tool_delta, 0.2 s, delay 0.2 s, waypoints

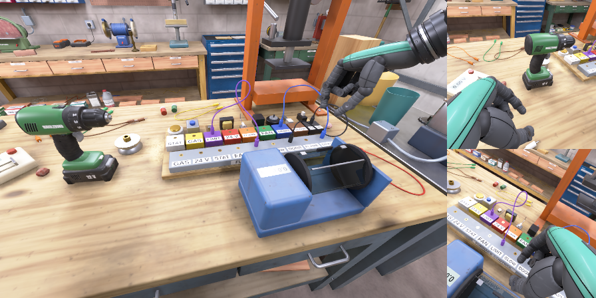R 230 165 343, -30 95 -10, -40 -3 91, 11, tips 15 28 124, 15 65 126, 6 44 74, -10 41 66, -22 39 60. L -527 222 120, 64 76 7, 11 0 -99, 10, tips 15 -29 125, 16 -65 125, 6 -43 74, -10 -40 66, -22 -39 60. Base. Head -4 33. Camera 409, 1 64 77, 100 -1 0

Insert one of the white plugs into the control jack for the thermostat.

R485454455501519507501t500500500i500500500m500500500r500500499l501500500 L431506561507505493499t501500500i500500500m500500500r500499499l500500500 B500500499
